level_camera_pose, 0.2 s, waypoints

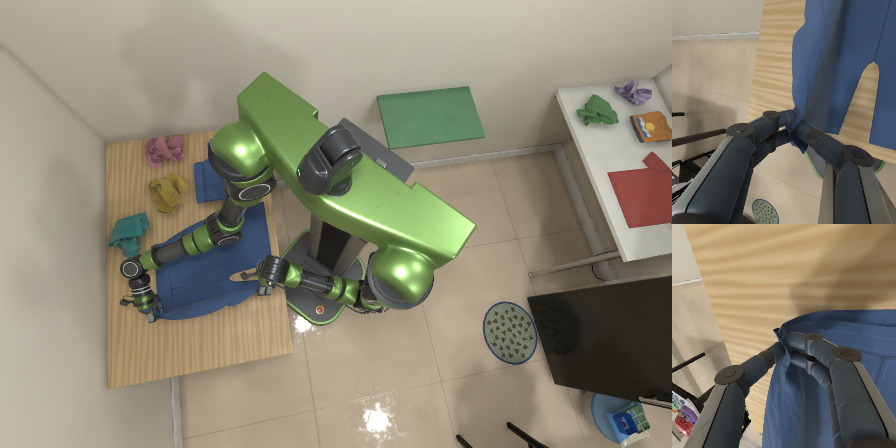R -554 1443 52, 8 90 -43, -16 44 88, 0, tips 0 -5 145, 12 12 146, -12 12 146. L -151 1303 132, -18 86 -48, -26 42 87, 0, tips 0 18 143, 12 4 145, -12 4 143. Base. Camera 1524, 8 95 29, 100 -9 0
R362861263508590457484544588000t500500500i500500500m500500500 L462826283482586452474542587000t500500500i500500500m500500500 B500500500

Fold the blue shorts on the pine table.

R362861263508590457484544589000t500531478i500476488m500475488 L463826282482586453474542587000t500476488i500520487m500516490 B491491501
